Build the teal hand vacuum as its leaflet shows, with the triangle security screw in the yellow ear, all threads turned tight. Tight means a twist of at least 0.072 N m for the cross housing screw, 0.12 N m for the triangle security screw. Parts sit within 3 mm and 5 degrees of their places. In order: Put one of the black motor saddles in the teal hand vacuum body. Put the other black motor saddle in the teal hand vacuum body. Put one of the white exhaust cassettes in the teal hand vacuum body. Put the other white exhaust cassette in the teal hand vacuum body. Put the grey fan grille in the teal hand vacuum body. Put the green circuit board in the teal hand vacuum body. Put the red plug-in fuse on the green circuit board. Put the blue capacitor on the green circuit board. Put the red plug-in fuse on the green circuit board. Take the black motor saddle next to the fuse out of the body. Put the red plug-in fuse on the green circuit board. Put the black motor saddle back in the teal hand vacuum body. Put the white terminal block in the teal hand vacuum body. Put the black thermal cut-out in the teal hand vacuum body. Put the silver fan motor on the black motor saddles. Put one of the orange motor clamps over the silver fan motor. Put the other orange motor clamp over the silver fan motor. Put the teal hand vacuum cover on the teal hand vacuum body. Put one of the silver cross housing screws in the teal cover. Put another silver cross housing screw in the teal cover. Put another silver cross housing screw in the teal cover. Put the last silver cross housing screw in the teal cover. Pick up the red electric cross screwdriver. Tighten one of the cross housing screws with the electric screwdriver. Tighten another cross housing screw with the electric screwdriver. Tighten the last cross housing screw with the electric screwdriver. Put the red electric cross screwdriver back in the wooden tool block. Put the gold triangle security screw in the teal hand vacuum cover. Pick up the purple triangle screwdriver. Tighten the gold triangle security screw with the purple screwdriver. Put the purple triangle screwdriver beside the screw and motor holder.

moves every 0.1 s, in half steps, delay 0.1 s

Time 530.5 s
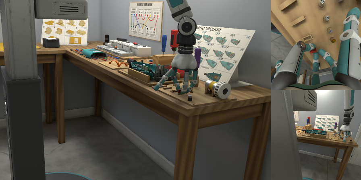C516 R550578527500600500561500421017t500484646i607465634m509513646r490513646l387463629e495430538

R494494501500526500500
R496494500500526500500
R496494500500526500500
R496494500500524500500
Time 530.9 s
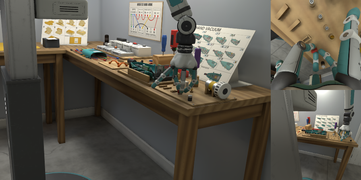C516 R549577527500600500544500410017t500484646i607465634m509513646r490513646l387463629e495429539

R496494500500516500500
R497496501
hold
hold
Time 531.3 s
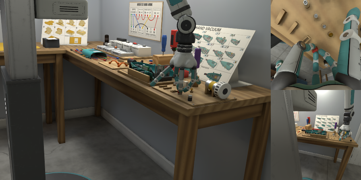C516 R549577527500600500538500407017t500484646i607465634m509513646r490513646l387463629e494428539

hold
R500500500
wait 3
Rt500503500i505498495m498498500r502498500
Rt500504500m497496500r503497500
hold
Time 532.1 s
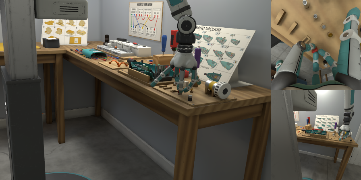C516 R549577527500600500538500407015t500485646i608465634m509513646r491512646l387463629e495429539

Rt500504500m497496500r503496500
Rt500504500m497496500r503496500
Rt500504500m497496500r503496500
Rt500499500m496494501
